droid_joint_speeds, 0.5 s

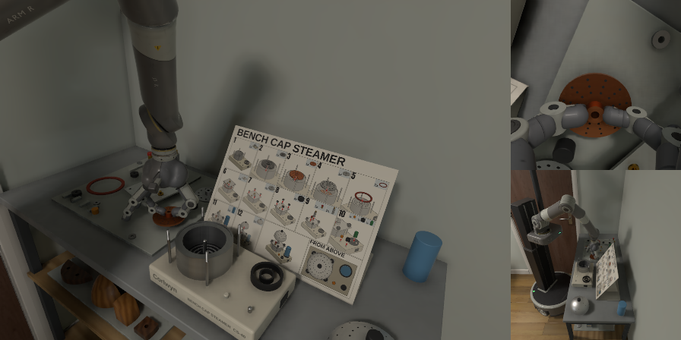R joints 7 53 36 115 -69 38 -79, 493 190 832, 0 0 -100, -78 62 0, 14, tips 0 -21 157, 30 106 171, 0 17 159, -30 106 171. Torso joints 833. Base. Camera 282 -511 1342, 51 73 -45, 84 -54 7

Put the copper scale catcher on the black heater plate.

[0.02, -0.03, 0.02, 0.01, 0.02, 0.02, -0.03, 1.00, 0.000, 0.000, 0.000, 0.000, -0.015, 0.007, 0.000, 0.000, 0.000, 0.000, -0.017, 0.005, 0.000, 0.000, 0.000, 0.000]
